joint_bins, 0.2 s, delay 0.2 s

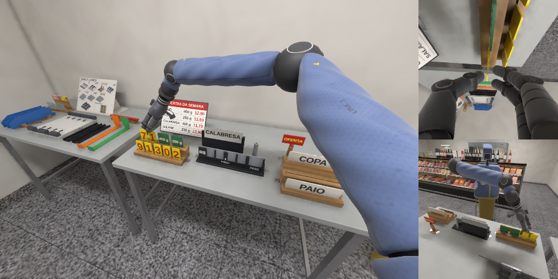R joints 108 1 -106 71 -44 20 10, 908 346 1012, 16 55 -82, -96 28 0, 14, tips 0 -19 176, 15 17 178, -15 18 178. Torso joints 575. Base. Head 2 32. Camera 148 3 1413, 85 3 -53, 4 -100 0

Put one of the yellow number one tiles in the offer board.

126 128 128 128 129 127 127 24 128 128 128 128 128 128 128 128 128 128 128 128 128 128 128
